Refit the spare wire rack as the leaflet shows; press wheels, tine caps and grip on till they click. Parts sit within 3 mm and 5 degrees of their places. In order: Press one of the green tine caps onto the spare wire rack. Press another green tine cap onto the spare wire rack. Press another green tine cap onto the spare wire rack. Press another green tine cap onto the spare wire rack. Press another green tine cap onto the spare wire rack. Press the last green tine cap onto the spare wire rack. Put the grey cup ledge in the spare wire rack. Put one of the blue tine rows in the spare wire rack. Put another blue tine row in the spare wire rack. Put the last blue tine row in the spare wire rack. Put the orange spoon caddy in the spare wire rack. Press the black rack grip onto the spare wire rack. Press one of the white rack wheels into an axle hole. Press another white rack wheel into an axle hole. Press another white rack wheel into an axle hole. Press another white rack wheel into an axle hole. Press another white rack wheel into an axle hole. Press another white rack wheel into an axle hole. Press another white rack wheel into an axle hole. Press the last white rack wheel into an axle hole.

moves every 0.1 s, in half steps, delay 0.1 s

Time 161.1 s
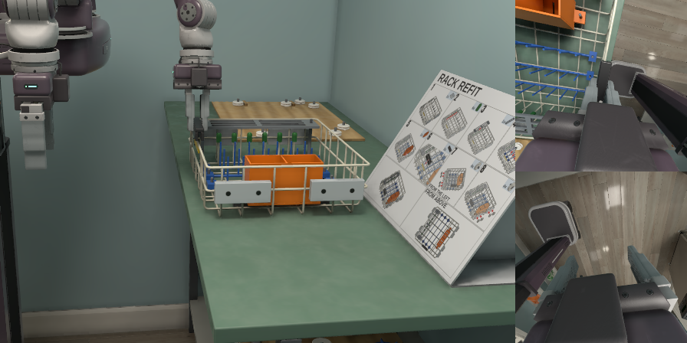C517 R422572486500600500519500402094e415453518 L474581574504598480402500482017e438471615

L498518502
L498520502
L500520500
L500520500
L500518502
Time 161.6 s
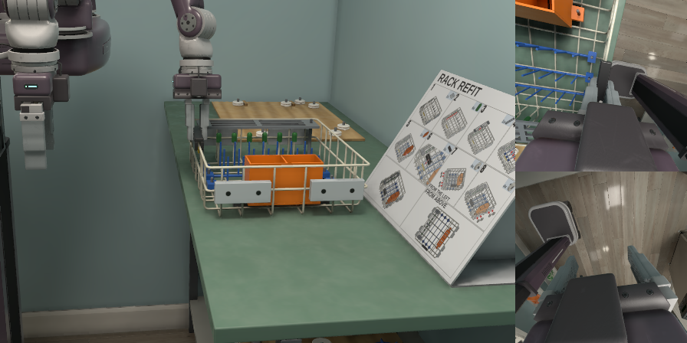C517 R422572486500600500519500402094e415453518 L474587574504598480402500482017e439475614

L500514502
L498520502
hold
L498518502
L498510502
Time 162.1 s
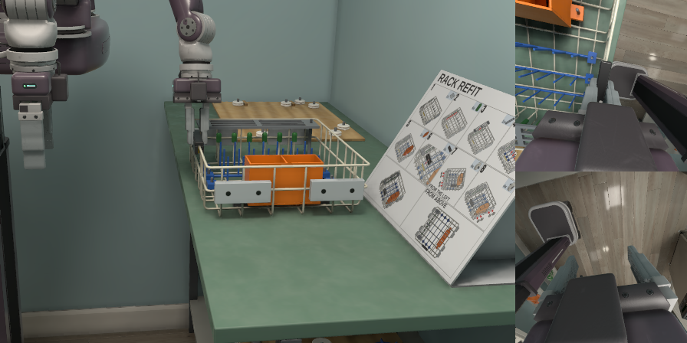C517 R421572486500600500519500402094e415453517 L474588574504598480402501482017e440477613

L498500502
L498496502
L498492502
hold
hold
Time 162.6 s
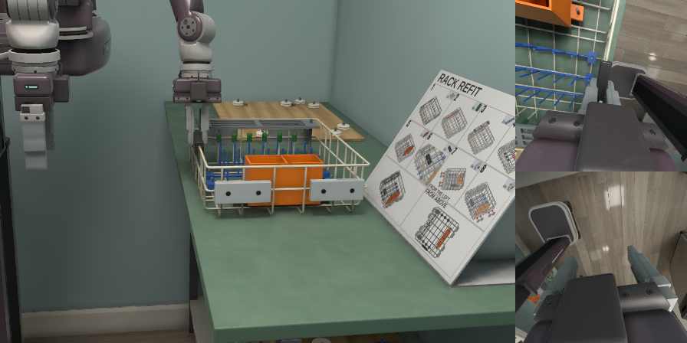C517 R422572486500600500519500402094e415453518 L474588574504598480402501482017e439476614

hold
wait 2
L497492504502502500511
hold
L497494504
hold
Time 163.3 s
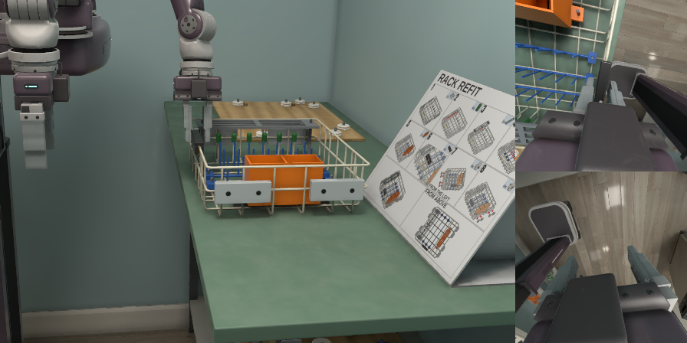C517 R422572486500600500519500402094e415453518 L474587574504598480402501483028e439476614

hold
hold
R504498513 L500484502
R509498528500498502460 L499464504
R522498559497494508460 L495434517502500500500
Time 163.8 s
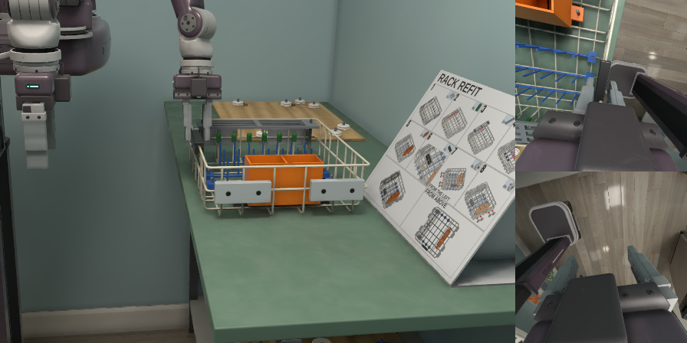C517 R422572487500600500519500402094e416453518 L474585574504598480402501483028e439475614

R535498589496492511460 L491418537504498501524
R545498613496490511462 L487434575512498502500
R549498624496488511500 L481466610520498503500
R553498629496486513500 L475488632522498504500
R553500627496488513500e545498581 L474498640521498506500
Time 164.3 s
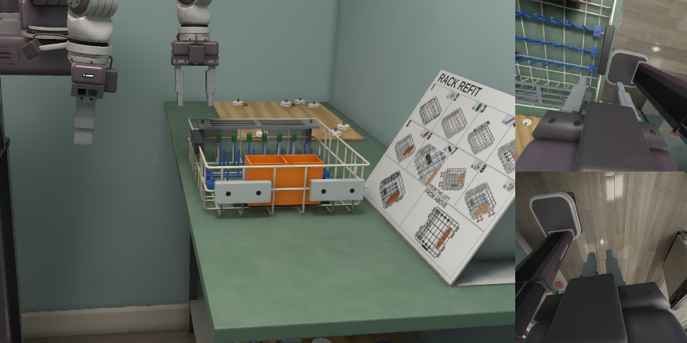C517 R433572513490599496528499404020e425449533 L471571591503599490402501481052e434460622

R553500627498488512500e552498572 L471500641517498505500
R553500629500488510500e555498569 L472500639512498502500
R552502631502488511500 L472500639508498501500
R552502633505488509500 L472500639
R552500633505488505500 L472500639504498501500
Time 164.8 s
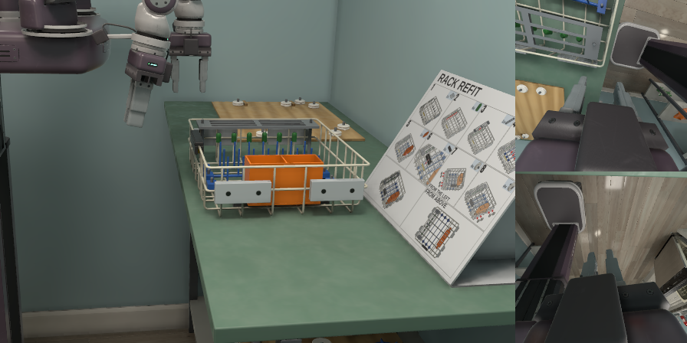C517 R446572546478597489539499408020e437449555 L464571627501600499402501480052e433452638

R554500633508488501500 L472500639
R552500633508490501500 L472500639502498500500
R552498631508490501500 L472500637
R554498631508488499500 L470500635504498501500
R554498631511488498500 L474500625504496501500
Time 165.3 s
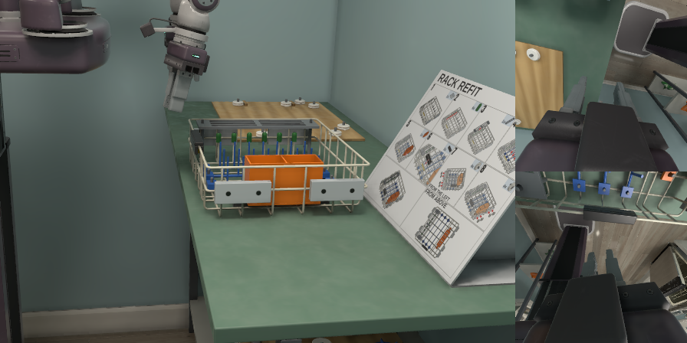C517 R460572579477597488548501413020e447452576 L457571663501600499402500479052e431449659

R554500631511488494500 L479500596
R556500632512488490500 L485500562
R556498630513490486500 L491498529
R559498628513490482500 L494498509
R559498628513488482500
